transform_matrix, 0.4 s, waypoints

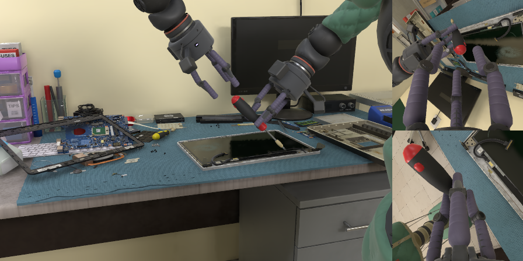R 658 69 124, 0 68 -74, 98 -13 -12, 28. L 646 153 217, 5 -63 -78, 2 78 -63, 51. Camera -185 429 364, 93 -24 -28, -25 -97 -2
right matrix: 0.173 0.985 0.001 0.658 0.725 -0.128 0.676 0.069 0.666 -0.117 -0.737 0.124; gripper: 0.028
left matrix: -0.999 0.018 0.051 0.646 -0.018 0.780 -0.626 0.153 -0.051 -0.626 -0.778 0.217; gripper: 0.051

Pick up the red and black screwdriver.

right matrix: 0.002 1.000 0.003 0.659 0.703 -0.004 0.711 0.069 0.711 0.001 -0.703 0.124; gripper: 0.000
left matrix: -0.998 0.021 0.055 0.647 -0.020 0.753 -0.658 0.148 -0.055 -0.658 -0.751 0.213
